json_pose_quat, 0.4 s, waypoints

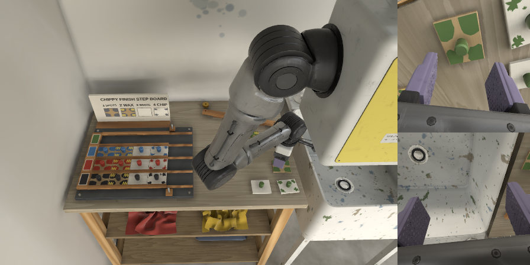R 221 -185 1028, -2 13 -99, -24 96 13, 94. L 245 66 881, 0 0 -100, -88 47 0, 60. Base. Camera -408 394 1743, 67 -2 -74, -2 -100 0
{"right": {"position": [0.221, -0.185, 1.028], "rotation": [0.000, -0.123, 0.990, 0.068], "gripper": 0.094}, "left": {"position": [0.245, 0.066, 0.881], "rotation": [0.000, -0.516, 0.856, 0.002], "gripper": 0.060}, "base": [0.000, 0.000, 0.000]}

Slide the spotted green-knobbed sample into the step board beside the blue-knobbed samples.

{"right": {"rotation": [0.001, -0.123, 0.990, 0.068]}, "left": {"position": [0.241, 0.048, 0.881], "rotation": [0.000, -0.512, 0.859, 0.002]}}
